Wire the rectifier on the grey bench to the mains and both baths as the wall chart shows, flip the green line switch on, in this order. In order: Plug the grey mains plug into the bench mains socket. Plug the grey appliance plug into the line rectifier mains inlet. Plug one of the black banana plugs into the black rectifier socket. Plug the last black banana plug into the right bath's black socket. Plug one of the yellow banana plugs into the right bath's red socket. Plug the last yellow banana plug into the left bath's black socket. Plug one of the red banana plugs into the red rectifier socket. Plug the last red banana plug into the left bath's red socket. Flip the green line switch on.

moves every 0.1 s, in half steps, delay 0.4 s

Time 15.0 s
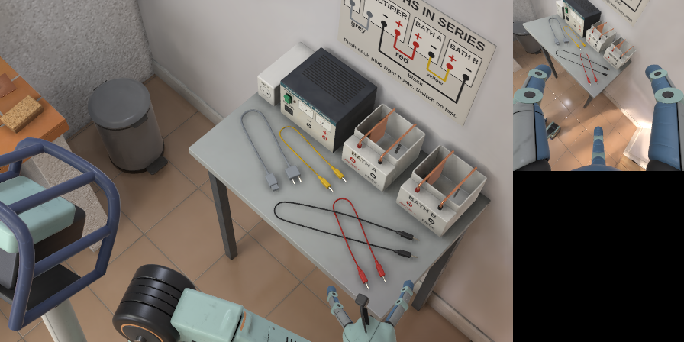C559 R537792349519561577592515465142t500418647i571541647m429541647e447730330

hold
B501501499
B502505496
B505511493
B507517489
B510521486
B512525482
B514529480
B515532478
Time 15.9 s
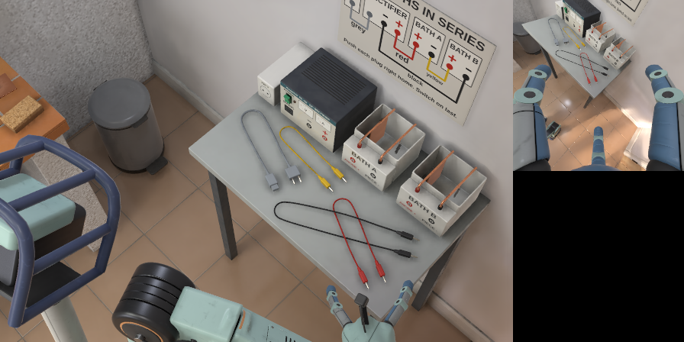C559 R536792350520561577592516464142t500418647i571541647m429541647e446730332

B515533477
B516535475
B517535475
B517536475
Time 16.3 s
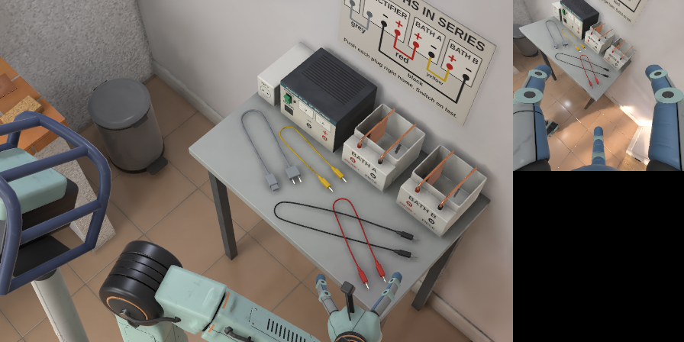C559 R531792355523561576590516459142t500418647i571541647m429541647e440730342

B517535476
B516534476
B515531478
B513529480
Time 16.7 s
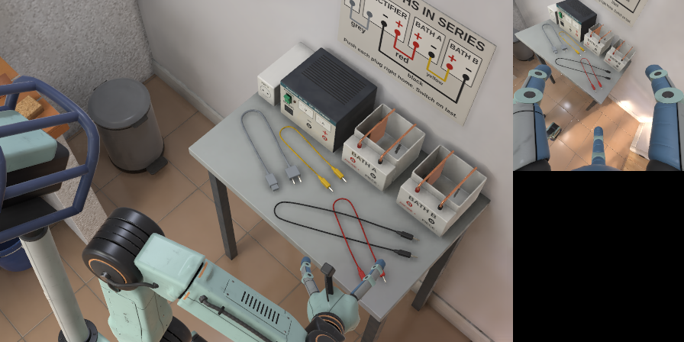C559 R523792363529561574587516453142t500418647i571541647m429541647e432730356

B512525482
B510521485
B507516489
B505511493
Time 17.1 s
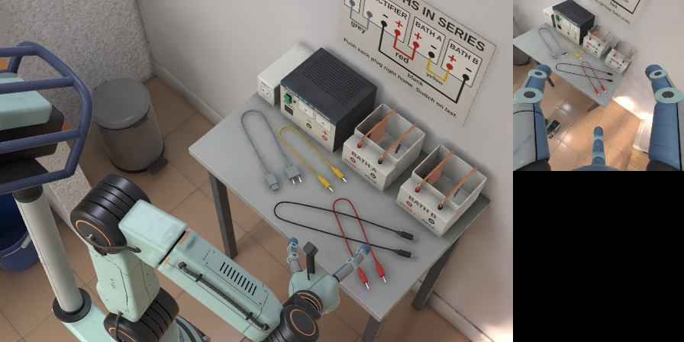C559 R517792372534561571583515447142t500418647i571541647m429541647e426730371

B502505496
hold
hold
hold
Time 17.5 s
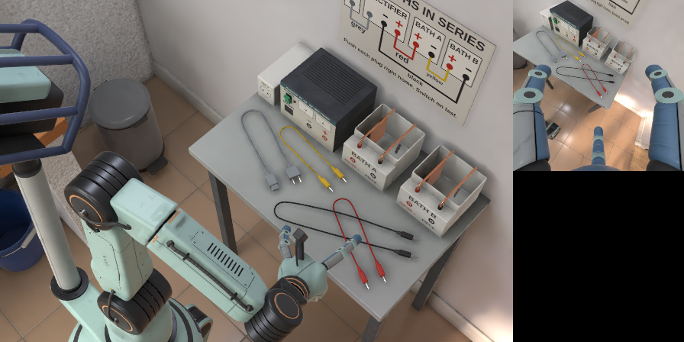C559 R514792377538561569581515443142t500418647i571541647m429541647e422730381

hold
hold
R502500500
R508500503498500498500
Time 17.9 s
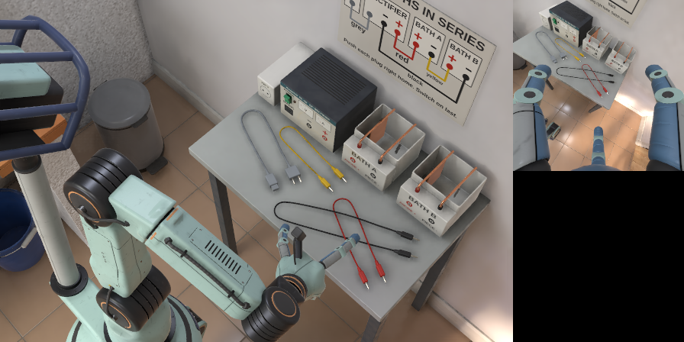C559 R513792378538561569580515442142t500418647i571541647m429541647e422730382

R516502511499502496500
R525502519498502491500
R536502525496502489500
R545502533495504485500
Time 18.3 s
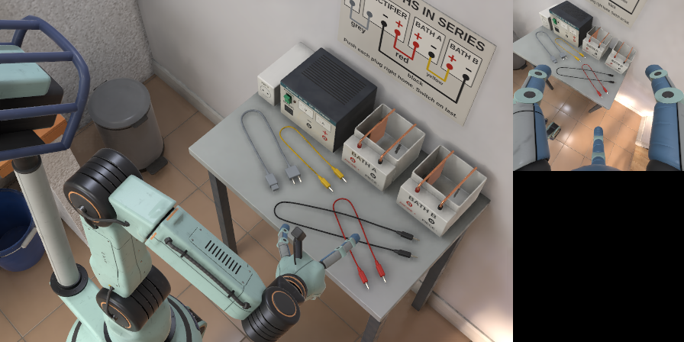C559 R513792378538561569580515442142t500418647i571541647m429541647e422730382

R553502542495506483500
R558500551495508481500
R561498558495510481500
R559496564496512479500
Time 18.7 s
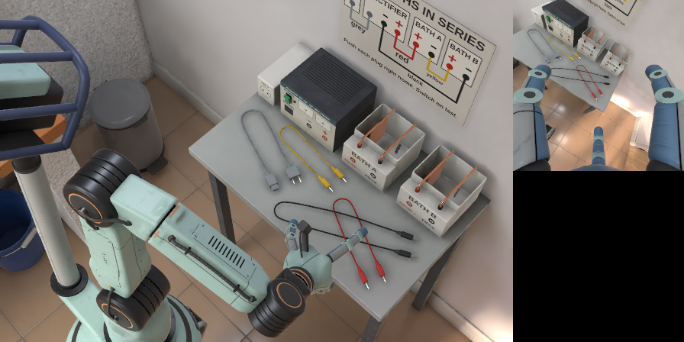C559 R519792381542560568580510441142t500418647i571541647m429541647e422730381

R558494572496514479500
R551494576496516479500
R544492581497518481500
R537492584499520484500
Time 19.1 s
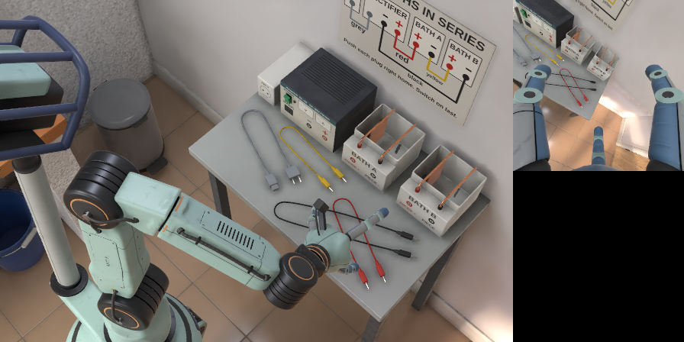C559 R531792392553557563578497437142t500418647i571541647m429541647e421730380

R528494582498522487500
R515500584498524489500
R499504581497524493500
R482510576496524499500
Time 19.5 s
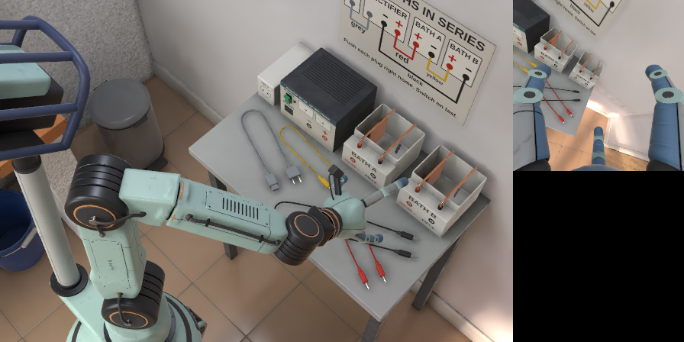C559 R543791408567550555569485429142t500418647i571541647m429541647e421730379

R468516573493522505500
R456524573492522509500
R452532575494518513500
R444542583493516517500
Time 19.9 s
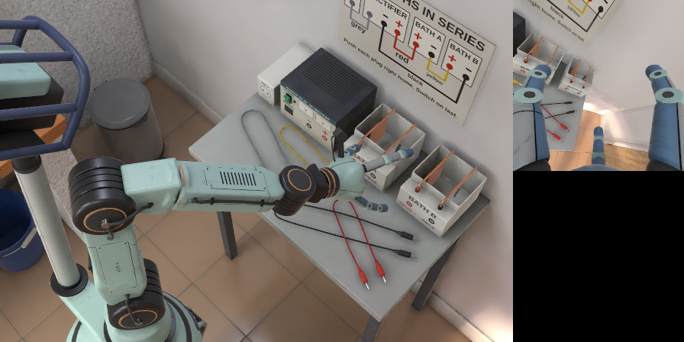C559 R547790425579546541555479419142t500418647i571541647m429541647e421730377

R437548588490514519500
R429550589490510521500
R420548579488508520500
R414546570487506518500
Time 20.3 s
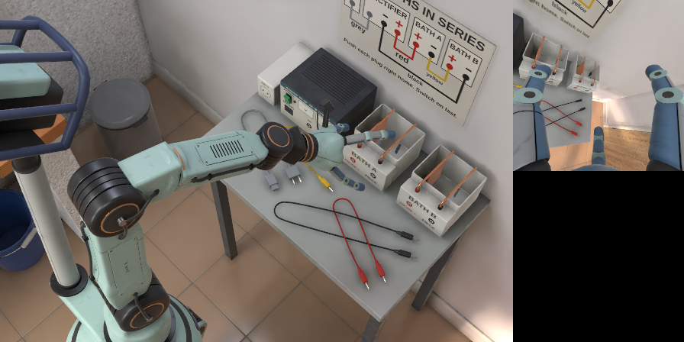C559 R539796441581553526542479412142t500418647i571541647m429541647e424730377

R414540559487506518500
R414534549487504516500
R419530540487502514500
R429524530488502512500
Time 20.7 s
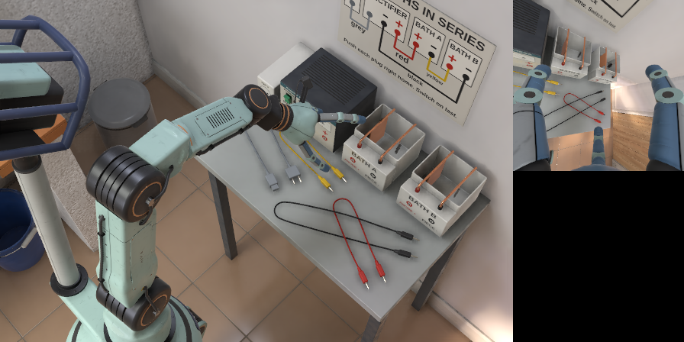C559 R524806459574565514537477410142t500418647i571541647m429541647e431732385

R441518522490502510500
R452514516492502509500
R470508509495500505500
R485504505497500504500
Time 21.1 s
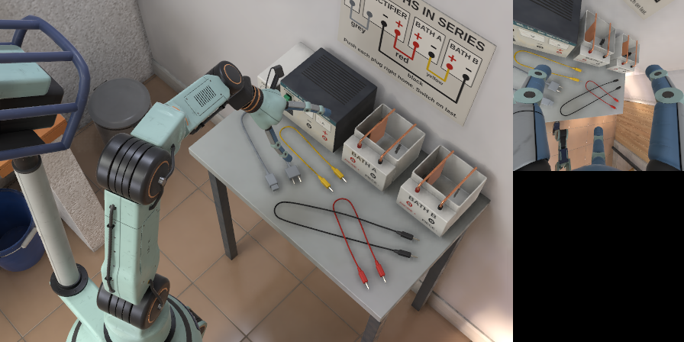C559 R505814470567574505537473411142t500418647i571541647m429541647e433734394

hold
R500500500
hold
hold
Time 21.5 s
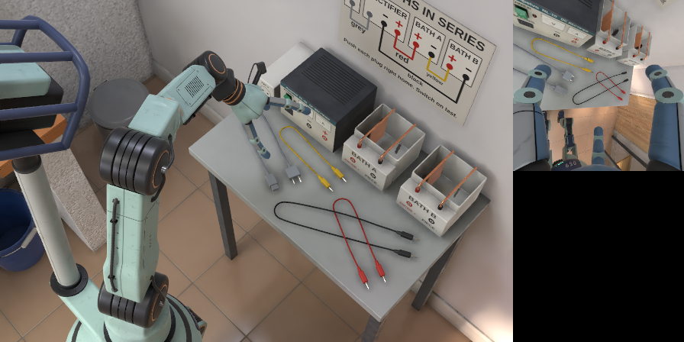C559 R494818473562578500538469413142t500418647i571541647m429541647e432735398

R501518504500504500500t500508500i493496500m507496500
R502536509500510498500t500512500i490494500m510494500
R506552513499520496500t500511500i490494500m510494500
R507560516499530496500t500508499i491495499m509495499
